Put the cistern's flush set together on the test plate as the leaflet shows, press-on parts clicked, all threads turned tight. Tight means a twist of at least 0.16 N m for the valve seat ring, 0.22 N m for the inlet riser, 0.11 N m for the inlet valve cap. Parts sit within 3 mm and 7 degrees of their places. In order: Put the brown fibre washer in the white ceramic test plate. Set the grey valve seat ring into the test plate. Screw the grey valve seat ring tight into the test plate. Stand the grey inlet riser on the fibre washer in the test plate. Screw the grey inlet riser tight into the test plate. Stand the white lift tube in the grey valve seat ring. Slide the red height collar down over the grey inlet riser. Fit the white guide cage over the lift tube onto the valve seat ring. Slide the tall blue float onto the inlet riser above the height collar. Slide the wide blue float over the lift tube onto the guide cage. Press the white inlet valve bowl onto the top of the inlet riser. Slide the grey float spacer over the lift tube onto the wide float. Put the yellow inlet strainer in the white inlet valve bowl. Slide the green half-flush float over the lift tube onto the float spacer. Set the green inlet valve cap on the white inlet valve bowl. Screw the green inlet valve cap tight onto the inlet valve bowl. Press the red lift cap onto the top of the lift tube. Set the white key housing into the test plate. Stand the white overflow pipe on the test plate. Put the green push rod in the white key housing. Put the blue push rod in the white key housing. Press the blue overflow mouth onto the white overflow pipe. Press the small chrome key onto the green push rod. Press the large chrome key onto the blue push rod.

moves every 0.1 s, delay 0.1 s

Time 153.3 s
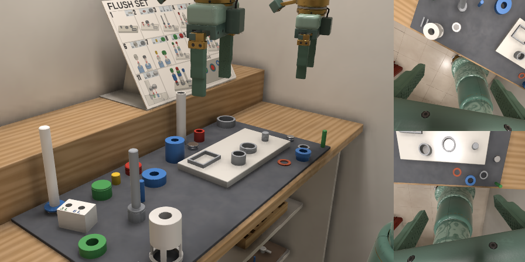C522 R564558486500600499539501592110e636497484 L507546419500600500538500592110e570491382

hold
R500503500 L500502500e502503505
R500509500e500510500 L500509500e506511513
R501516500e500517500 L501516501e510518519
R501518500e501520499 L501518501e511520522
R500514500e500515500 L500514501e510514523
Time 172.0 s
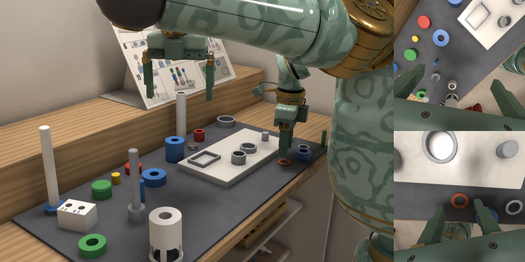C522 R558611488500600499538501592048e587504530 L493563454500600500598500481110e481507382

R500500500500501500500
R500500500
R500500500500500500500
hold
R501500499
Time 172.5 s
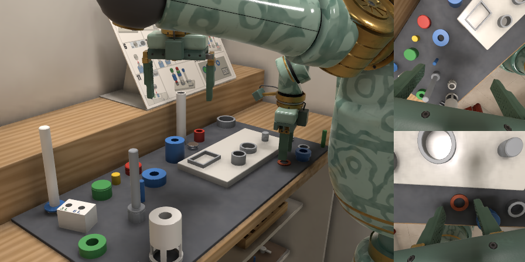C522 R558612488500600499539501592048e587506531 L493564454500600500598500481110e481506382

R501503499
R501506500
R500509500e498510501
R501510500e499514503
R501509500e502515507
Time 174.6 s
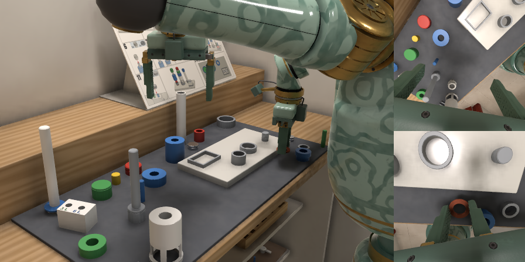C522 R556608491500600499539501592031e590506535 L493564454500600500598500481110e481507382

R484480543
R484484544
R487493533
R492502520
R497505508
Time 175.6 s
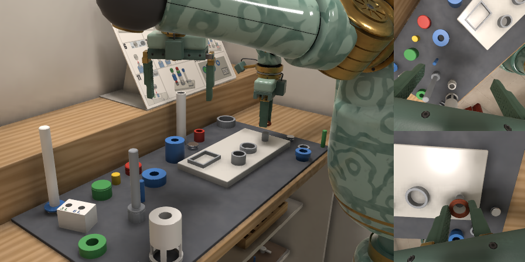C522 R548601513500600499539501592031e600505544 L493564454500600500598500481110e481507382

R502506499495500500500
R503508499
R503509499
R502508499
R501507499
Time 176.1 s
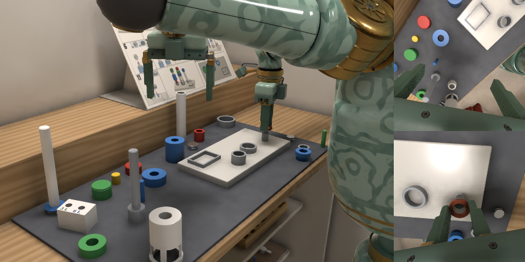C522 R549604512500600495539505592031e601509546 L493564454500600500598500481110e481507382

R500507500
R500508500
R500512500
R501515500
R501512500
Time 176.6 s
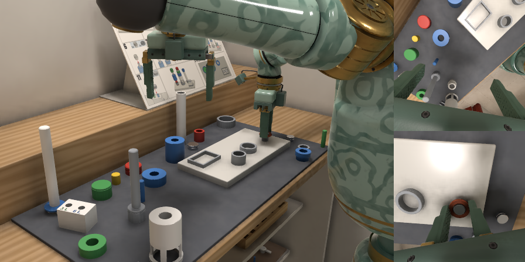C522 R549610512500600495539505592031e600512545 L493564454500600500598500481110e481507382

R500506500
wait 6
R501499500
hold
hold
hold
R501500499500500500513
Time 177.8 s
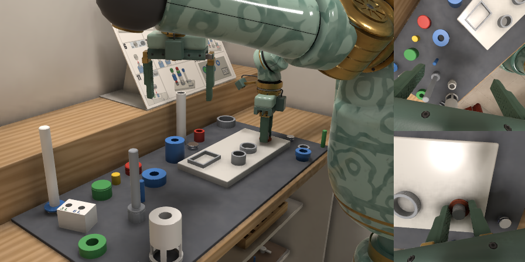C522 R549612512500600495539505592031e600514545 L493564454500600500598500481110e481507382

hold
hold
hold
R500495500
R500486500
R496481508500500501505
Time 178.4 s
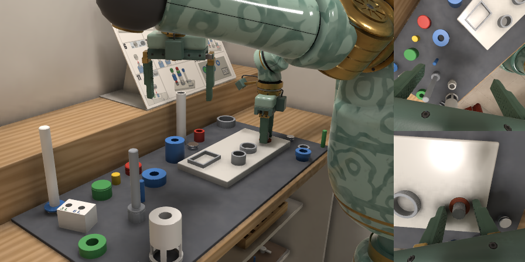C522 R549612512500600495539505592044e600514545 L493564454500600500598500481110e481507382

R489484520501500502500
R481491533502500503508
R475495543503500503500
R472497549504500504507
R472498550504501504500
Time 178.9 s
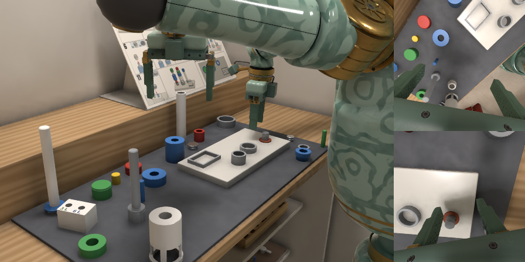C522 R542605524497600497538504592057e603513547 L493564454500600500598500481110e481507382

R472499551504500504507
R471500550504500504500
R475503543503500504500e490517493
R484508529503500503500
R491508515
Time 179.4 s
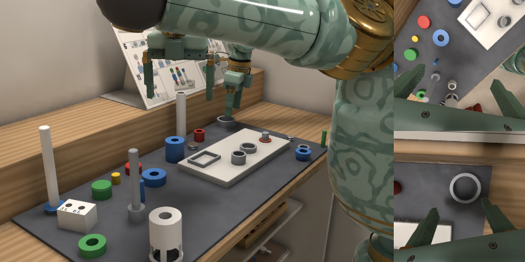C522 R528605550490600502539502592071e600522546 L493564454500600500598500481110e481507382

hold
hold
hold
hold
R500506500500500501500
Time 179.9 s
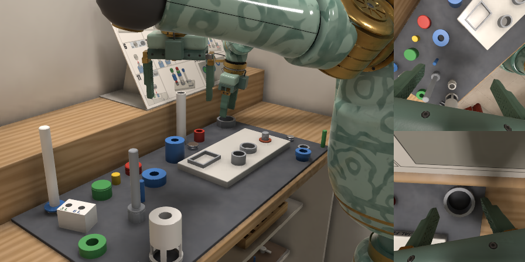C522 R525608553489599504538501592071e598525545 L493564454500600500598500481110e481507382

R499512500
R499518499
R499519499
R500515500
R500507500
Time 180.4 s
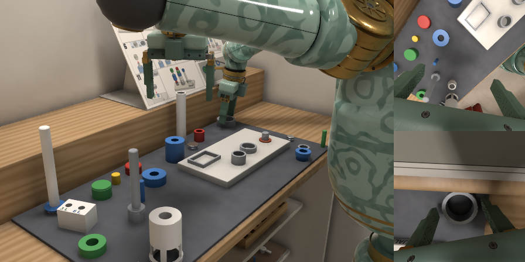C522 R525614553488599504538501592071e597530544 L493564454500600500598500481110e481507382

R500502500
hold
hold
R501500499500501500460
R501499500500501500460
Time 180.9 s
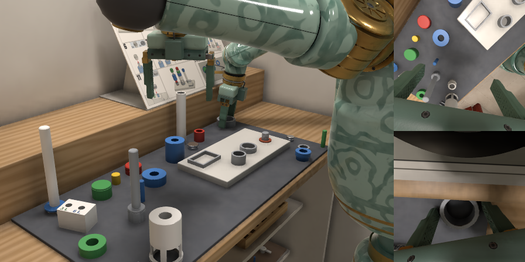C522 R525616553488599504539501592071e597531543 L493564454500600500598500481110e481507382

R500499500500500500460
R500499500500500500490
R500498499500499500490
R501490498500497501490
R501482496500495501500
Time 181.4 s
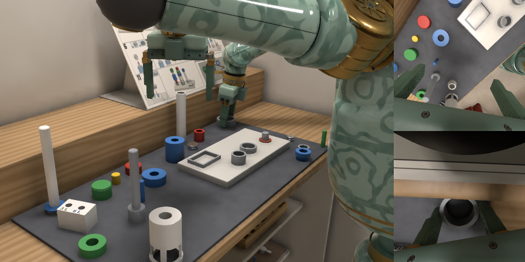C522 R525616553488599504538501592057e597531543 L493564454500600500598500481110e481507382

R503479487501490501500
R505479477501485501500
R506483469500483501500e507481506
R506486466499483501500
R507490463499482500500
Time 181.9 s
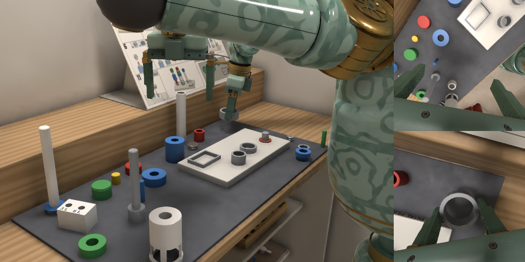C522 R527606543485599502516501599057e601523547 L493564454500600500598500481110e481507382

R507491462500481501500
R508494461500480501500
R508494461499481501500
R508495460499481501500
R507495461499481501500
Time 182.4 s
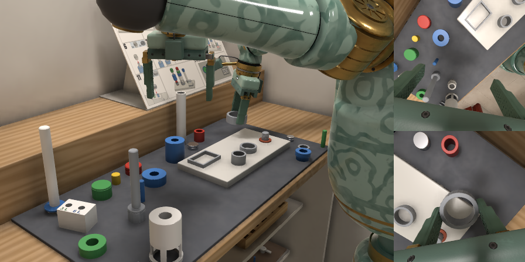C522 R530602523483598496483501598057e602518548 L493564454500600500598500481110e481507382

R507495460499480501500e494495495
R508495461499481501500e494496495
R508496461499481501500
R508497462499481501500
R506502470499485501500
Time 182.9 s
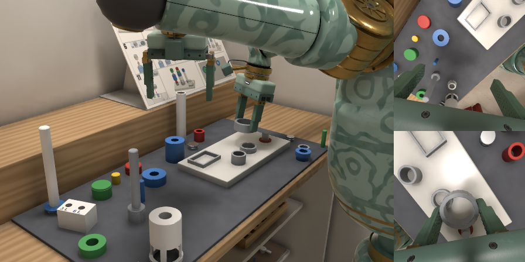C522 R534600503483598489449501586057e600517546 L493564454500600500598500481110e481507382

R504506480499491501500
R503506490500496500500
R501502497500499500500
hold
hold
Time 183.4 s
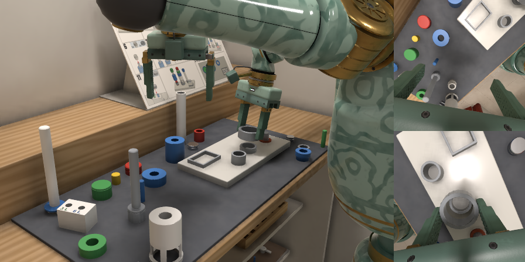C522 R535602496484598486440501580057e597519544 L493564454500600500598500481110e481507382

R501503501
R501507501
R501510501
R501510501
R501508501
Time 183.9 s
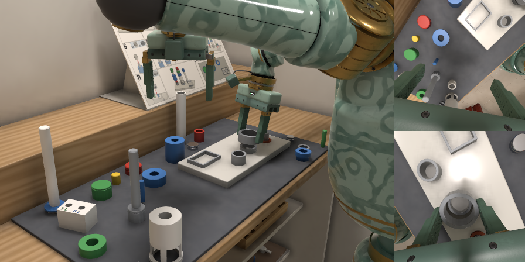C522 R536605496484598486440502580057e597521544 L493564454500600500598500481110e481507382

R501506500
R500504499
R498502498
R498501498501499499500
R500502499503499498500
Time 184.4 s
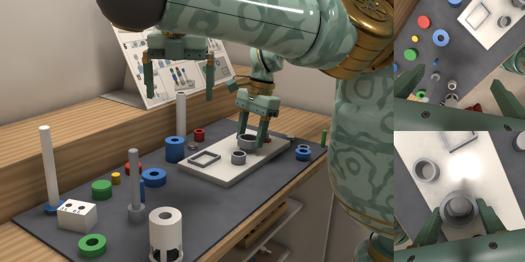C522 R535608496484598486440501580057e597523544 L493564454500600500598500481110e481507382

R501503500504500497500
R501503500504501496500
R500503500502500496500
R500502500501500498500
hold
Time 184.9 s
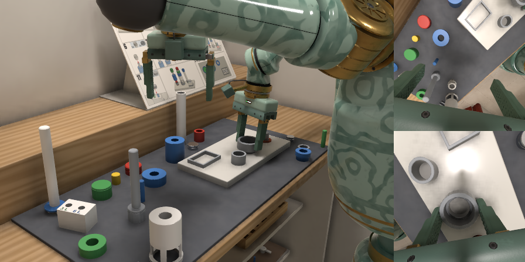C522 R535609496490599491439501579057e593523540 L493564454500600500598500481110e481507382

hold
R500499500500500500510
hold
hold
hold
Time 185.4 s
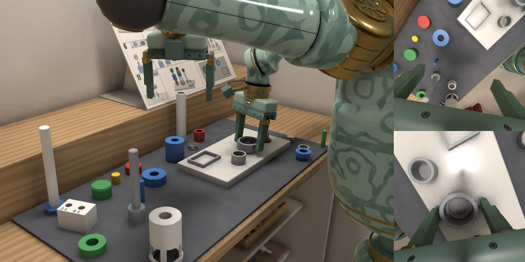C522 R535609496490599491440501580067e593523540 L493564454500600500598500481110e481507382

hold
R501500500502500497500
R501499500505500495500
R500499499506500493500
R500499499505496493500
R500499500504478496500
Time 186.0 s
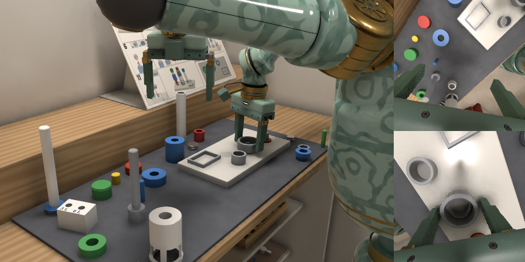C522 R535609496498600497439501579067e589521537 L493564454500600500598500481110e481507382

R501499501502458499500
R501500500500447500500
R501500500500445500500e504512504
R500500499500446500500
R500499499500445500500
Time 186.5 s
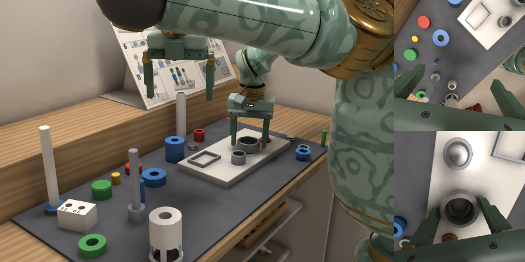C522 R535609496500600499401501512067e589526537 L493563454500600500598500481110e481507382

R501500500500445500500
R501500501500446500500
R500500500500445500500
R500500499500445500500
R500500500500445501500
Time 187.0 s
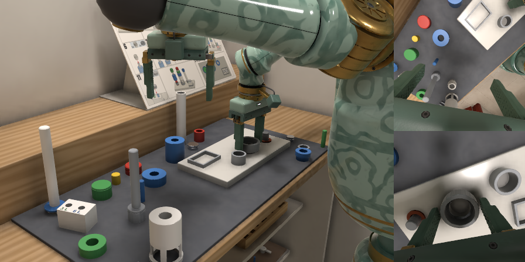C522 R535609496501600499435500424067e591533538 L493564454500600500598500481110e481507382

R501500500500445501500
R501500500500445500500
R500500500500449500500
R500500500500467500500
hold
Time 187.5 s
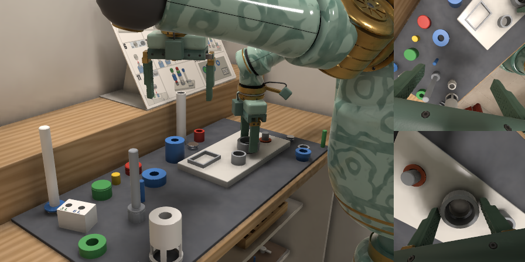C522 R535609496500600499524499403067e593540538 L493564454500600500598500481110e481507382

hold
hold
R500499499500500500460
R500499499500500500460
R500499500500500500460
R500499500500500500490
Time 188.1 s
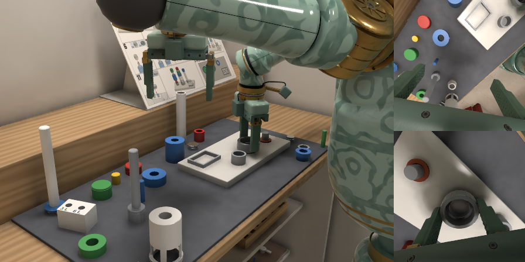C522 R535609496501600499528499404057e593540538 L493564454500600500598500481110e481507382

R500500500500513500490e498494500
R500500500500534500490
R500500500500550500500
R500500500500556500500
R500500500500558500500
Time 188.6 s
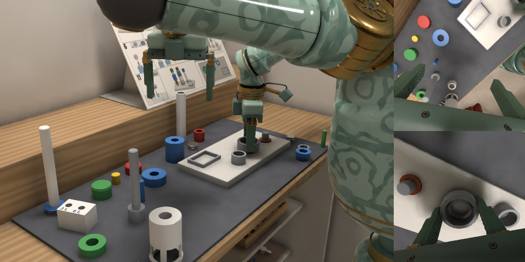C522 R535609496501600499488499401057e592537538 L493563454500600500598500481110e481507382

R500500500500558500500
R500500500501557500500
R500500501501557500500
R500500501500557500500e495484497
R500500501500557500500
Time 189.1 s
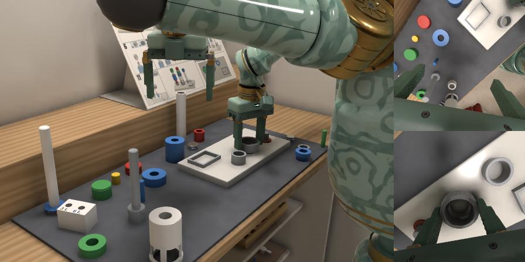C522 R535609496500600499409500459057e590531537 L493564454500600500598500481110e481507382

R500500501500556500500
R500500501500557500500
R500500501500557500500
R500500501500557500500
R500499501500557500500e494484493
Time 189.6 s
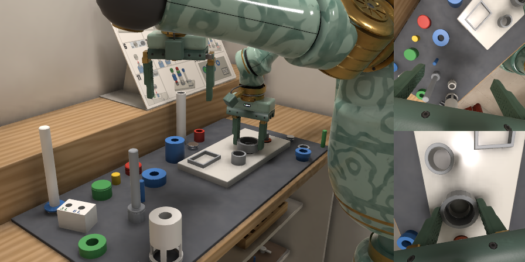C522 R535610496500600499418501558057e588524536 L493563454500600500598500481110e481507382

R500499500500557500500
R501499500500557500500
R501499500500557500500
R501499500500557500500
R500499500500557500500e497490494
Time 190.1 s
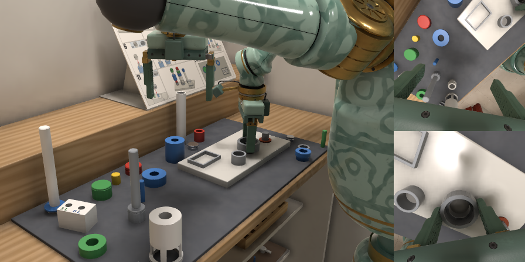C522 R535610496500600499507501600057e585516532 L493564454500600500598500481110e481507382

R500499500500556500500e499497498
R500499500500556500500e500501500
R500499500500557500500e500501500
R500499500500557500500
R500499500500545500500
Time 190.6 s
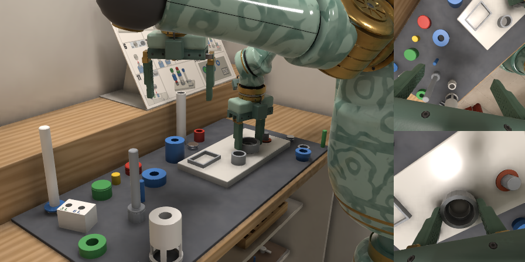C522 R535610496500600499589500546057e585514530 L493563454500600500598500481110e481507382

R500499500500523500500
hold
hold
R500499500500500500510
hold
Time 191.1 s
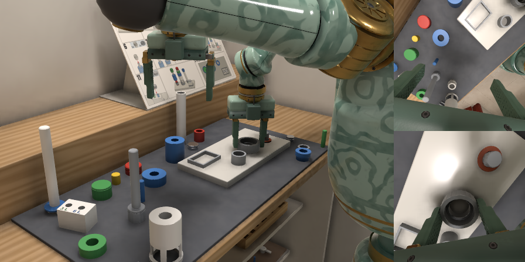C522 R535610496501600499600499506057e584511528 L493564454500600500598500481110e481507382

hold
hold
R501500499500496500500
R501500499500477500500
R501500499500457500500
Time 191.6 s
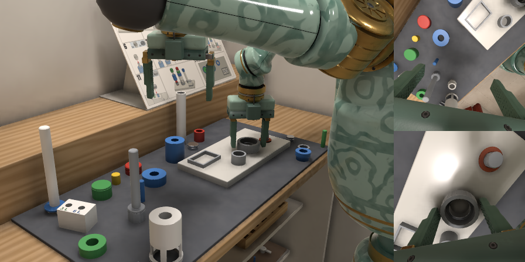C522 R535610496501600499599499511067e584511529 L493564454500600500598500481110e481507382

R501500500500447500500
R500500500500444500500
R500500500500444500500
R501500500500445500500
R501499500500445500500
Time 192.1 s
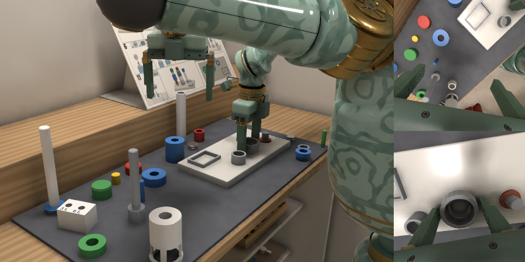C522 R535610496500600499547501588067e587519534 L493564454500600500598500481110e481507382

R501500500500445500500
R500500500500444500500
R500500500500444500500
R500500499501444500500
R501500499501444500500
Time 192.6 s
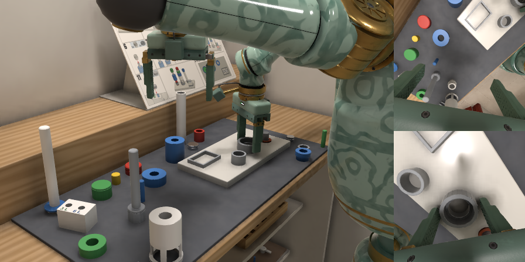C522 R535610496500600499451501587067e589527537 L493564454500600500598500481110e481507382

R501500500500445500500
R501500500500445500500
R500500500500445500500
R500499499500445500500
R500500500500444500500
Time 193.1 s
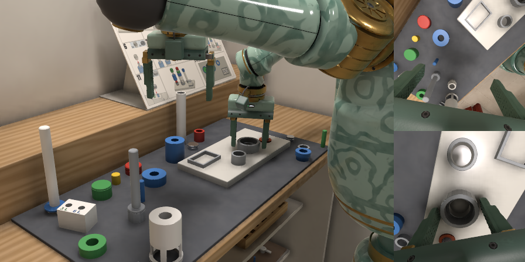C522 R535610496501600499400501506067e591534538 L493564454500600500598500481110e481507382

R501500500500444500500
R501500500500444500500
R501500500500445500500
R500500500500445500500
R500500499500444500500
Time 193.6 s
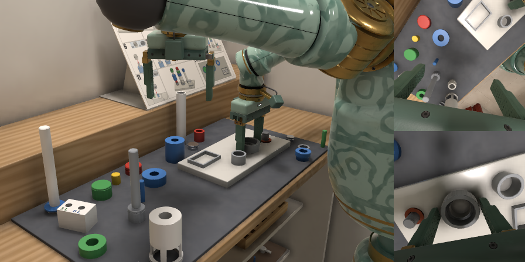C522 R535610496501600499442500419067e593540538 L493564454500600500598500481110e481507382

R500500500500445500500
R500500500500448500500
R500499500500467501500
R501499499500487501500
R501500500500498500500
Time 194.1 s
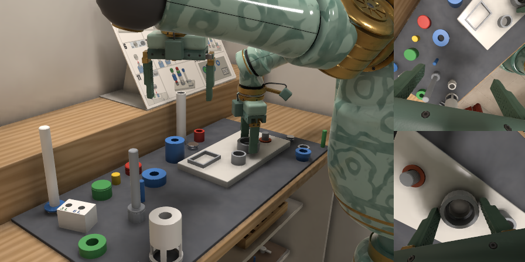C522 R535610496500600499517499402067e594545537 L493564454500600500598500481110e481507382

hold
hold
R500499499500500500460
R500499499500500500460
R500499500500500500460
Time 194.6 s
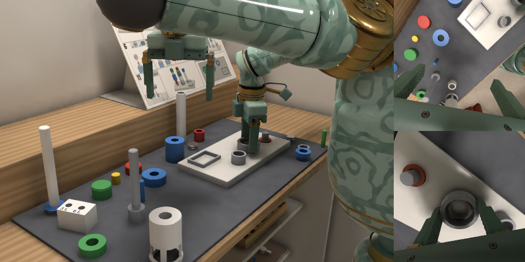C522 R535610496501600499518499402056e594545537 L493564454500600500598500481110e481507382

R500499500500500500490
R500499500500504500490
R500499500500523500490e498492502
R500499500500544500500
R500499500500555500500
R500499500500557500500
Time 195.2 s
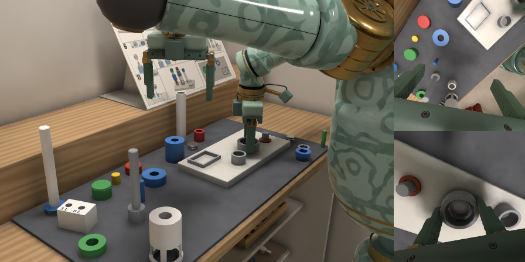C522 R535610496501600499487499401056e594543538 L493564454500600500598500481110e481507382

R500499500500557500500
R500499500500557500500
R500499501501557500500
R500499501501557500500
R500499501501557500500
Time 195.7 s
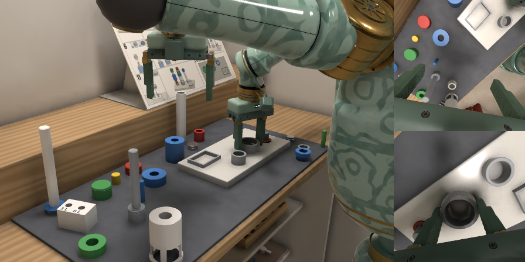C522 R535610496501600499408500460056e592537538 L493564454500600500598500481110e481507382

R501499501501557500500
R501499501500557500500
R501499501500557500500
R501499501501557500500
R501499501501558500500
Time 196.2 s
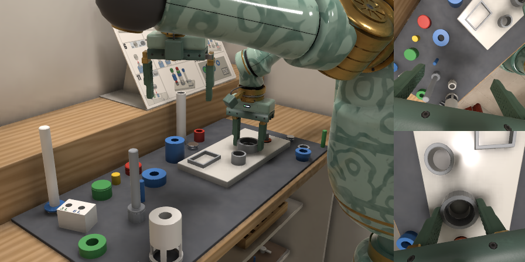C522 R535610496500600499418501557056e590531537 L493564454500600500598500481110e481507382

R501499501500557500500
R501498501500557500500e495482495
R501498500501557500500
R501498500500557500500
R501498500500557500500
